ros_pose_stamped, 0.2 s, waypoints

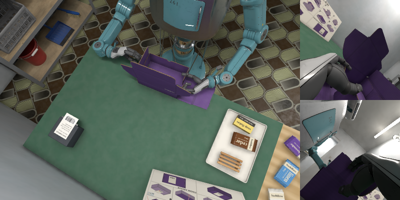R 385 -137 957, 1 88 -47, 0 47 88, 58, tips 15 10 125, 22 84 126, 4 83 125. L 396 115 932, -1 -100 2, -100 1 -1, 35, tips 20 -12 125, 17 -81 126, 6 -43 72. Base. Camera 790 201 1847, -25 -20 -95, -41 91 -8
right_pose: {position: {x: 0.3850, y: -0.1375, z: 0.9573}, orientation: {x: 0.003, y: 0.858, z: 0.514, w: 0.004}}
right_gripper: {position: 0.0585}
right_thumb: {thumb_x: 0.0153, thumb_y: 0.0101, thumb_z: 0.1247}
right_index: {index_x: 0.0217, index_y: 0.0837, index_z: 0.1259}
right_middle: {middle_x: 0.0043, middle_y: 0.0835, middle_z: 0.1251}
left_pose: {position: {x: 0.3963, y: 0.1154, z: 0.9320}, orientation: {x: 0.492, y: -0.499, z: 0.504, w: 0.505}}
left_gripper: {position: 0.0348}
left_thumb: {thumb_x: 0.0198, thumb_y: -0.0122, thumb_z: 0.1248}
left_index: {index_x: 0.0170, index_y: -0.0809, index_z: 0.1255}
left_middle: {middle_x: 0.0064, middle_y: -0.0432, middle_z: 0.0716}
base: {forward: 0.0000, left: 0.0000, turn_left: 0.000}

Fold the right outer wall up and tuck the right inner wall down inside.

right_pose: {position: {x: 0.3857, y: -0.1345, z: 0.9567}, orientation: {x: 0.003, y: 0.858, z: 0.514, w: 0.004}}
right_gripper: {position: 0.0586}
right_thumb: {thumb_x: 0.0155, thumb_y: 0.0099, thumb_z: 0.1247}
right_index: {index_x: 0.0207, index_y: 0.0837, index_z: 0.1250}
right_middle: {middle_x: 0.0043, middle_y: 0.0830, middle_z: 0.1251}
left_pose: {position: {x: 0.3965, y: 0.1158, z: 0.9273}, orientation: {x: 0.494, y: -0.497, z: 0.502, w: 0.507}}
left_gripper: {position: 0.0395}
left_thumb: {thumb_x: 0.0150, thumb_y: -0.0096, thumb_z: 0.1247}
left_index: {index_x: 0.0149, index_y: -0.0846, index_z: 0.1256}
left_middle: {middle_x: 0.0064, middle_y: -0.0432, middle_z: 0.0723}
base: {forward: 0.0001, left: -0.0001, turn_left: 0.000}
